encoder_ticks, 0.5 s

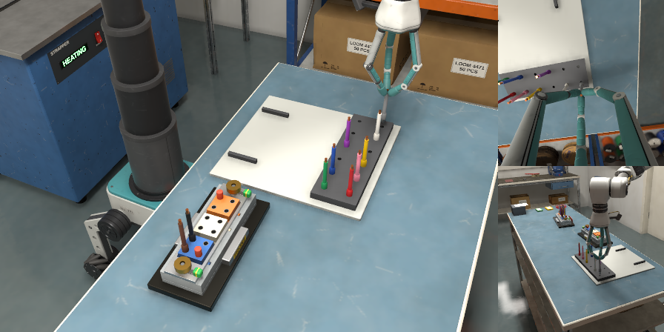R joints 64 8 -75 63 62 -88 1, 666 -3 119, 0 -1 -100, 62 78 -1, 2, tips 0 -7 199, 7 4 199, -7 5 200. Torso joints 511. Base. Camera 868 -935 754, -37 64 -67, 89 46 -5
2780,2138,1191,2769,2752,1047,2063,2,0,-7,199,7,4,199,-7,5,200,511,0,0,2048

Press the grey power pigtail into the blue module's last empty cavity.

2789,2322,1251,3022,2803,943,2068,0,0,-4,199,3,2,198,-2,1,198,511,0,0,2048
